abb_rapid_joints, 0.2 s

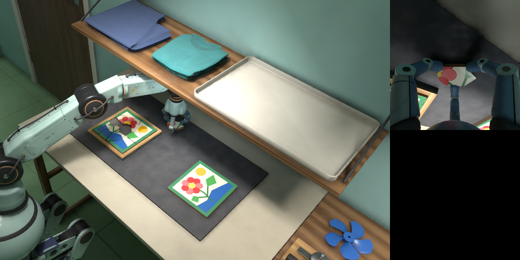R joints 21 44 38 5 85 69, 631 -227 18, -1 0 -100, 0 -100 0, 48, tips 0 -32 137, 28 15 134, -28 15 134. Torso joints 13. Base. Camera -301 -1050 1178, 58 44 -69, 66 -75 7
MoveAbsJ [21.3,44.4,38.0,5.1,84.9,68.7], vmax, fine, tool0;
g_MoveTo 48.3;
Set_thumb [0.0,-32.4,137.1];
Set_index [28.1,14.8,133.6];
Set_middle [-28.3,15.5,133.8];
Set_torso [12.8];
Set_base [0.0,0.0,0.0];

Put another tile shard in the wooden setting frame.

MoveAbsJ [21.3,44.0,37.1,5.1,86.1,68.7], vmax, fine, tool0;
g_MoveTo 33.4;
Set_thumb [0.0,-25.1,134.5];
Set_index [16.5,9.7,128.6];
Set_middle [-16.4,10.1,128.8];
